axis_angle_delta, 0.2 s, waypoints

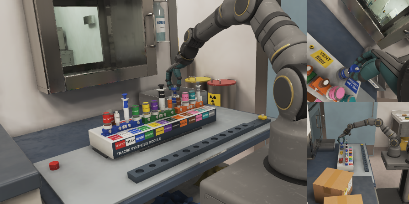R 631 -177 933, 0 0 -100, 100 -1 0, 25, tips 13 21 104, 20 57 106, 5 59 105. Base. Camera -151 530 1145, 77 -59 -25, -62 -78 -7

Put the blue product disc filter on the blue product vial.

position: 0.0 0.0 1.6; rotation: -0.24 0.67 -0.70 0.8; gripper: 1.7; thumb: 0.0 0.6 -0.1; index: -0.1 -0.5 -0.1; middle: 0.0 -0.2 0.0
